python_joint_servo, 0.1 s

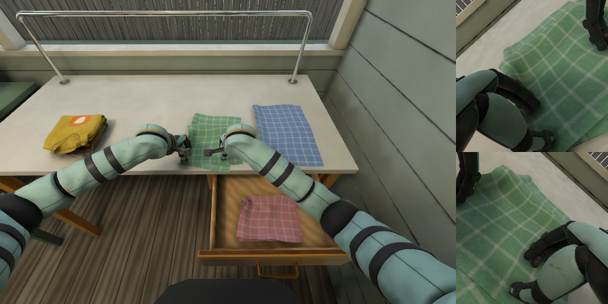R joints 50 13 -39 88 42 -92 81, 555 19 854, 2 17 -98, 100 7 3, 31, tips 12 17 104, 18 61 105, 3 61 105. L joints 49 46 -48 102 56 -77 83, 551 143 855, 1 -17 -98, -100 3 -2, 31, tips 13 -17 104, 18 -61 105, 4 -61 105. Torso joints 243. Base. Head 0 43. Camera 140 1 1363, 64 0 -77, 0 -100 0
right.servo_j([0.872, 0.223, -0.684, 1.535, 0.727, -1.608, 1.414])
right.gripper.move(0.031)
right.move_thumb(0.012, 0.017, 0.104)
right.move_index(0.018, 0.061, 0.105)
right.move_middle(0.003, 0.061, 0.105)
left.servo_j([0.861, 0.811, -0.839, 1.786, 0.986, -1.349, 1.455])
left.gripper.move(0.031)
left.move_thumb(0.013, -0.017, 0.104)
left.move_index(0.018, -0.061, 0.105)
left.move_middle(0.004, -0.061, 0.105)
torso.move(0.243)
base.move(0.000, 0.000, 0.000)
head.move(0.000, 0.751)

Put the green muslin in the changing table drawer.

right.servo_j([0.845, 0.221, -0.686, 1.580, 0.728, -1.646, 1.436])
right.move_thumb(0.012, 0.016, 0.104)
right.move_index(0.018, 0.060, 0.105)
right.move_middle(0.004, 0.060, 0.105)
left.servo_j([0.841, 0.821, -0.840, 1.826, 0.983, -1.369, 1.481])
left.gripper.move(0.032)
left.move_thumb(0.012, -0.017, 0.104)
left.move_middle(0.004, -0.060, 0.106)
head.move(-0.003, 0.752)
